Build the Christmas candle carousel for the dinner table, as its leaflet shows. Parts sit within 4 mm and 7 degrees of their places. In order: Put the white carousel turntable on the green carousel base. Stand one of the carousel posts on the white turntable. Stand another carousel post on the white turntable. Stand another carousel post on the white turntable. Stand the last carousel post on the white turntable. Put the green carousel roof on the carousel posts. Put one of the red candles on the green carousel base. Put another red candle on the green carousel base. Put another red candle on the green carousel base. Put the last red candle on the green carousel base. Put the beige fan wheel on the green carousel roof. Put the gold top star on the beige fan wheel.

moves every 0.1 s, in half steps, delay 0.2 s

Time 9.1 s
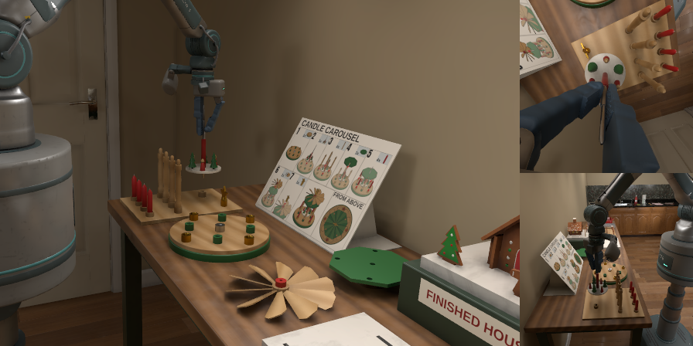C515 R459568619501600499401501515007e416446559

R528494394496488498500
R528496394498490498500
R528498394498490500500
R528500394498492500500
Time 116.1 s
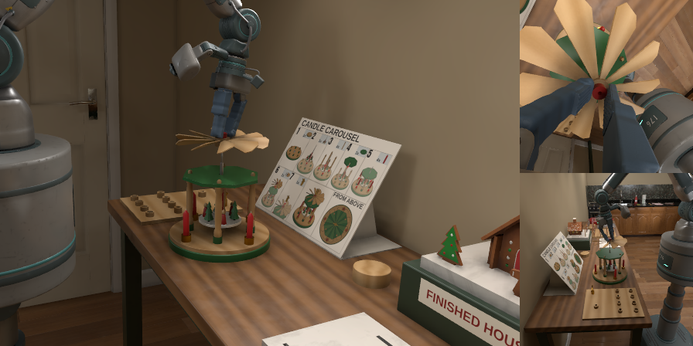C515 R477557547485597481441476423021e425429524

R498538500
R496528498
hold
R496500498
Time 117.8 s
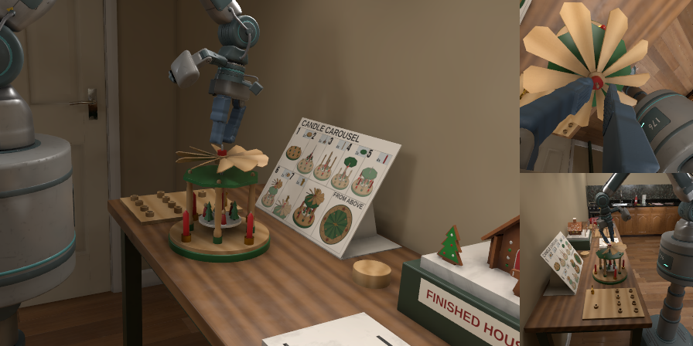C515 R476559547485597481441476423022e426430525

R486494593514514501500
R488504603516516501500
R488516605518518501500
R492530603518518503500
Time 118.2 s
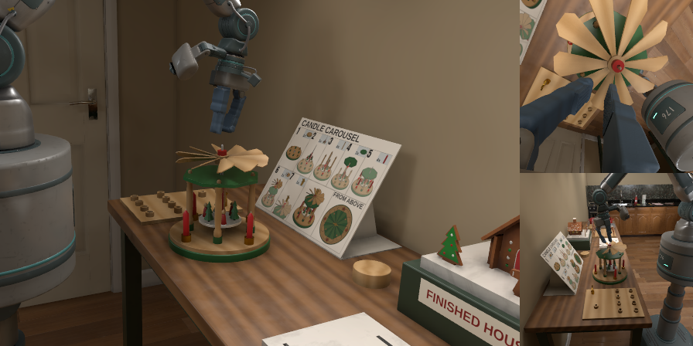C515 R474556561484598489435481426022e424430528

R496544596520516503500
R501558588520516501500
R503570578518516501500
R502578568518516503500
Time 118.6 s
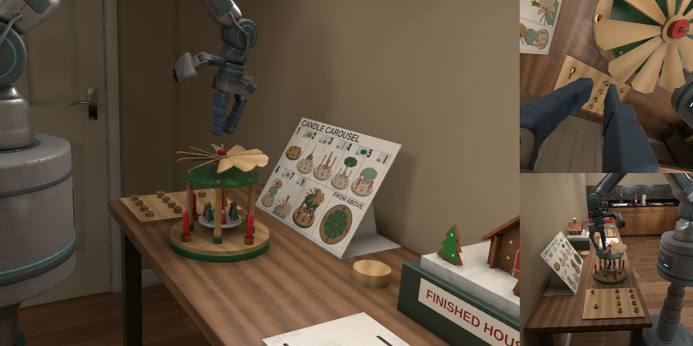C515 R473562583482598503427488433022e427437537

R504586562518516503500
R505590552518514501500
R505592544516512499500
R502586534514512501500
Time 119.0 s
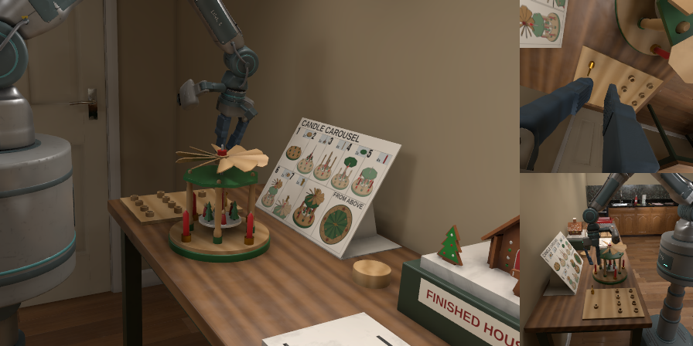C515 R474579599481597516420494441022e434448545

R500572526512510501500
R499548516508506500500
R500520506
R500502500
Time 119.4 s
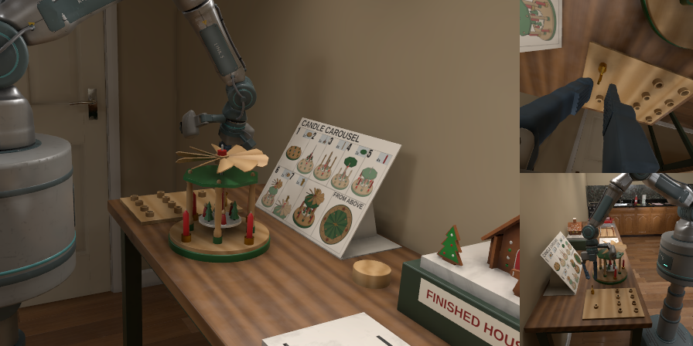C515 R475597607481595527415498447022e440461551

hold
hold
hold
hold
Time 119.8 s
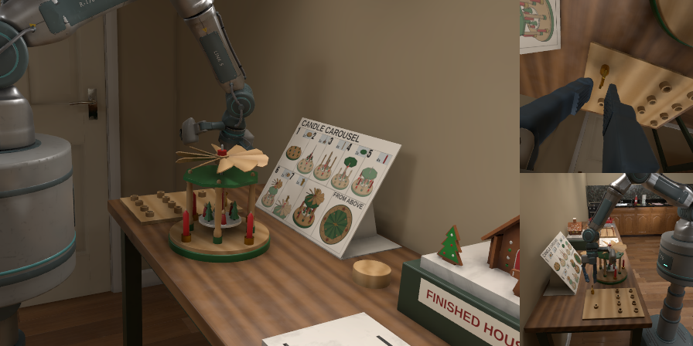C515 R475600608482594528415499448022e441463552

R500500496
hold
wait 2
R494522506502502500500
R493546514502504500500
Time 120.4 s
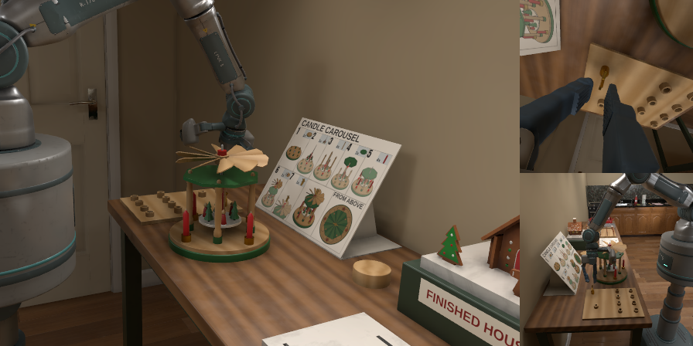C515 R475600607482594528415499448022e441464551

R495548516
R499532514
R500514506
hold
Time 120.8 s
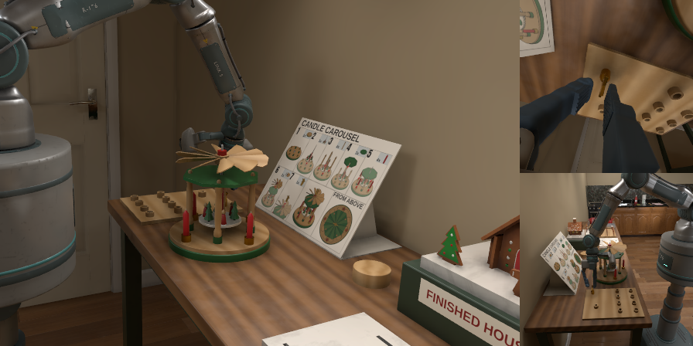C515 R475608610482594529414500450022e443470554

hold
R498498498500500500478
hold
hold
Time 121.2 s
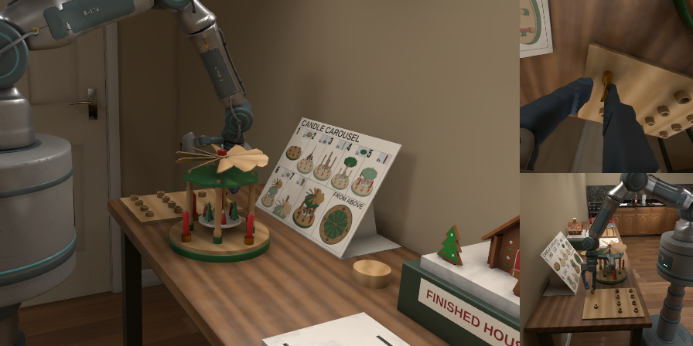C515 R475610611483594529414500450022e443472555

hold
hold
hold
hold
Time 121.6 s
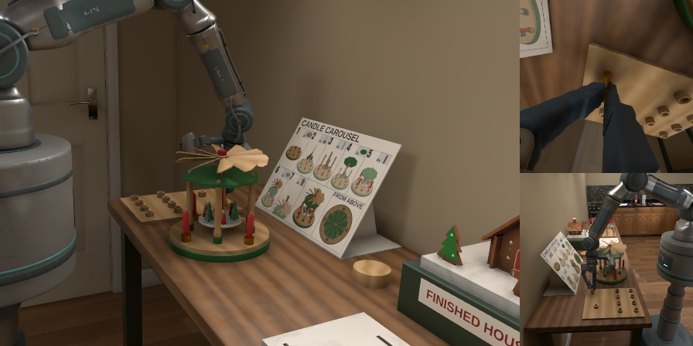C515 R475610611483594529414500449004e443472555

hold
R500466496
R500434492500498500500
R499408480502494500500
R498402468502490498500
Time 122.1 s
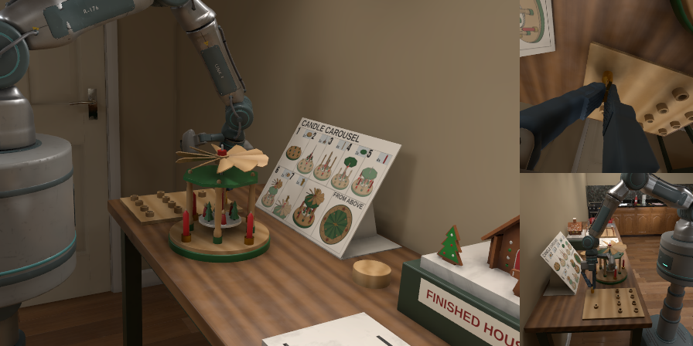C515 R475606611483594530414500450004e443470555

R499396458502488498500
R501394454502488500500
R501396448502486500500
R499400442500486500500
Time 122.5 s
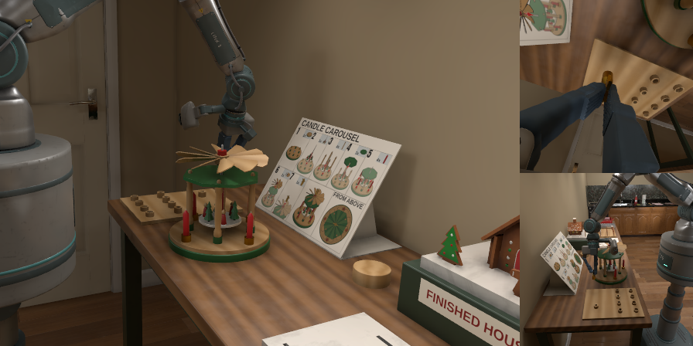C515 R475585604482594530417502444004e438454547

R498404436500488500500
R500406430500488500500
R501414422498488500500
R501424414498490502500
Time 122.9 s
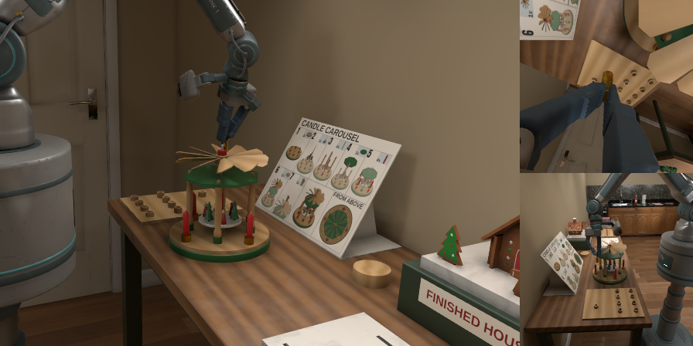C515 R475564591480593530423504436004e431439535

R502438406498490502500
R502454396496490502500
R505474389496492502500
R508490391496494502500
